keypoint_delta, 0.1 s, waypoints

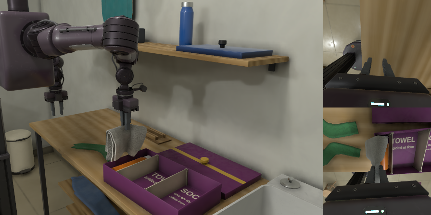R -136 402 1097, 0 100 0, 70 0 -71, 12. L -557 487 1517, 0 100 0, 78 0 62, 31. Base. Camera 607, 1 28 96, 100 -2 0

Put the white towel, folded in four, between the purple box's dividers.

R533526465504499498497499504 L500500499500499501500499501 B500500500
